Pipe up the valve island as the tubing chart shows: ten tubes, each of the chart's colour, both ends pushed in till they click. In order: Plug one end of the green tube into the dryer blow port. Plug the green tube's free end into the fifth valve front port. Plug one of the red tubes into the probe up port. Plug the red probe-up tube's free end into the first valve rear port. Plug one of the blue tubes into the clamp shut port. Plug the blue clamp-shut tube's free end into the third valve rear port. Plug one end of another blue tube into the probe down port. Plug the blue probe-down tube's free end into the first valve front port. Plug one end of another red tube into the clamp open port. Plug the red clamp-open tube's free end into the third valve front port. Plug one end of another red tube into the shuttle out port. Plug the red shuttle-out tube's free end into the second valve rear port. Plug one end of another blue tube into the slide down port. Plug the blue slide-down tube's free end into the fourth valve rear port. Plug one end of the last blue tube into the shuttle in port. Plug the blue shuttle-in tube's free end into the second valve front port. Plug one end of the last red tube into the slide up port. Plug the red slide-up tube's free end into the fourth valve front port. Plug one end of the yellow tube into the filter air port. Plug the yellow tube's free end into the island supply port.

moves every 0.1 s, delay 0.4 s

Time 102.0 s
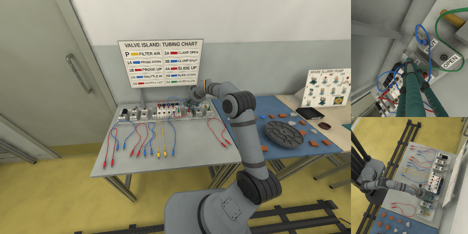C544 R525640429477580555595530496014e559567334 E495544

hold
hold
R500512498
R500506499
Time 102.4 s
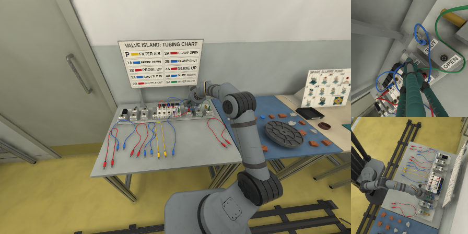C544 R525641429477580556595530497014e559568335 E495544

R499502500
R499499500
hold
R499499500
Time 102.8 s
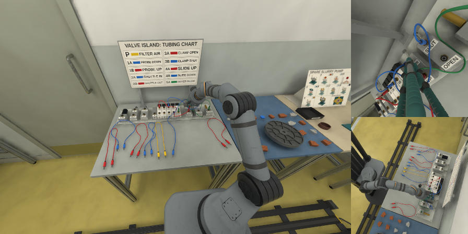C544 R525641429478581555596529496014e558567334 E495544

hold
hold
R499499500500500500513
hold
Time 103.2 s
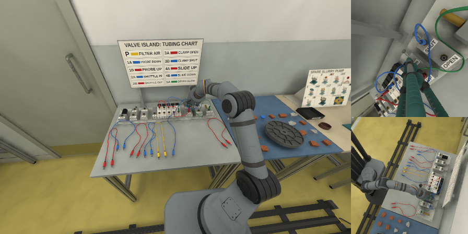C544 R525641428479582553596528495014e558567335 E495544

hold
hold
hold
hold
R502493495
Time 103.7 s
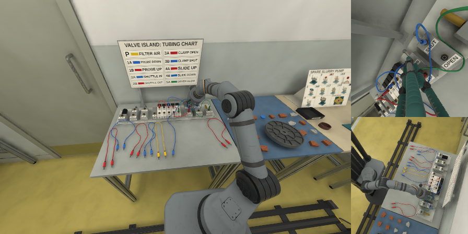C544 R525640429479582553596528495027e558567335 E495544

R506480487
R508468478
R509461472499501500500
R506462466494502498500
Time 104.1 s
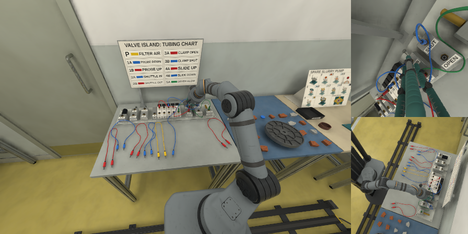C544 R525640428478582553596528495027e558566334 E495544

R500468461488504496500
R493478460484506494500
R488488462483507494500
R485496464482507494500
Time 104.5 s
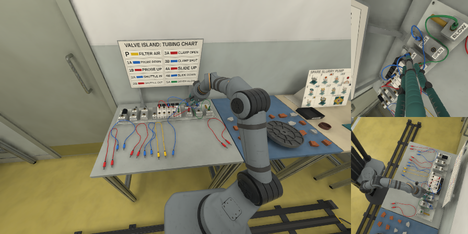C544 R528623414481585549596527492027e561557323 E495544

R484502465482507494500
R482505467482507495500
R482506469482507496500
R483506470482507496500
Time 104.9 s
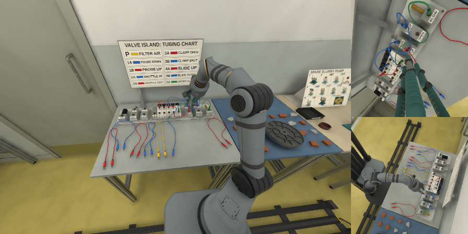C544 R524618399490594532596517480027e555553322 E495544

R484507471482507496500
R483508471482506497500
R483509471482506497500
R484512471482506498500
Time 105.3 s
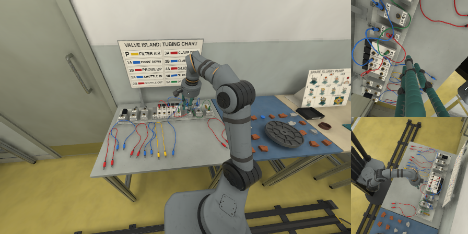C544 R517619385498600507594504467027e545554328 E495544

R484514472482507498500e485513517
R484516471482507499500e488515517
R484518471483506499500
R485521471483506500500
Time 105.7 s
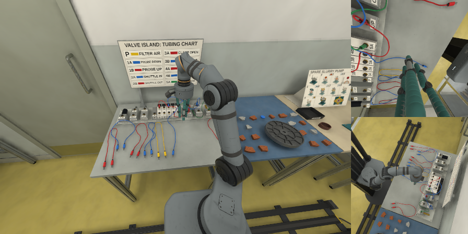C544 R510623372501598481591491459027e537557335 E495544

R483523470484506501500
R485522473486505501500
R489517478490504501500
R493511486495502501500
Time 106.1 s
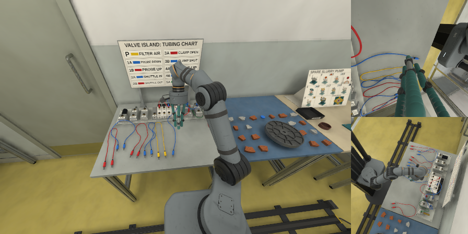C544 R503632358500589454586477455027e532563341 E495544

R497504494498501501500
hold
R500500501
hold
